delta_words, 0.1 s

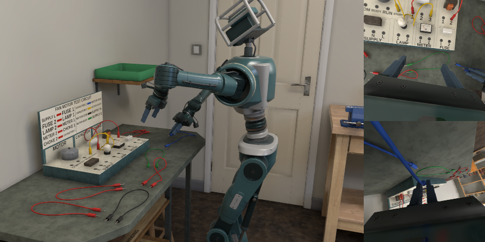R -41 620 1982, -56 60 -57, 65 -10 -75, 11. L -149 474 1753, -40 90 19, 44 0 90, 90. Base. Camera 701, 0 27 96, 100 -1 0

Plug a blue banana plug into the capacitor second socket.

R left 1 up 53 tipaway 4 cw 9 tipright 7 close 11 L right 7 down 5 away 7 tipaway 0 B500500500
